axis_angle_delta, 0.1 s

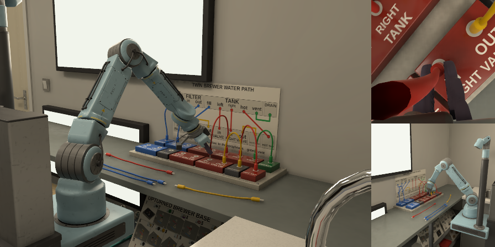R 614 -109 84, 45 -36 -82, -64 -77 -1, 12. Base. Camera -575 -856 474, 79 58 -19, 59 -81 2

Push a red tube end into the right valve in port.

position: 0.0 0.0 -0.6; rotation: 0.36 0.93 0.11 0.5; gripper: 0.0
base: 0.0 0.0 0.0
